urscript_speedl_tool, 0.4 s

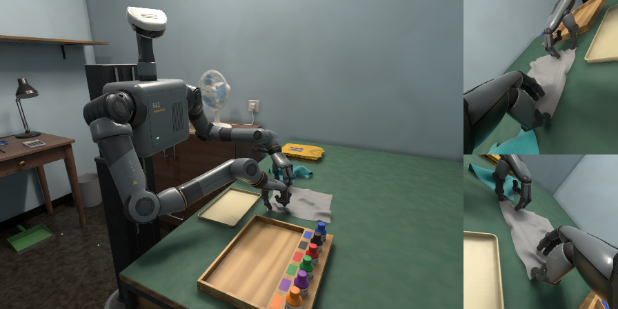R 167 516 911, 17 98 6, 92 -18 36, 39, tips 17 21 122, 26 77 124, 6 77 125, -13 41 66. L 225 516 1106, 9 98 -16, -46 18 87, 39, tips 17 -21 122, 26 -78 125, 6 -77 125, -13 -41 66. Base. Camera 536, 0 33 95, 100 0 0

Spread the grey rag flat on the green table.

speedl(in_tool([0.003, -0.028, -0.007, 0.00, 0.00, 0.00]), a=5) # right
rq_move(98) # right
set_thumb([-0.001, -0.009, -0.001]) # right
set_index([0.000, 0.000, 0.000]) # right
set_middle([0.000, 0.000, 0.000]) # right
set_ring([0.000, 0.000, 0.000]) # right
speedl(in_tool([0.006, 0.019, -0.004, 0.00, 0.00, 0.00]), a=5) # left
rq_move(98) # left
set_thumb([-0.001, 0.011, 0.000]) # left
set_index([0.000, 0.000, 0.000]) # left
set_middle([0.000, 0.000, 0.000]) # left
set_ring([0.000, 0.000, 0.000]) # left
set_base([0.000, 0.000, 0.000])
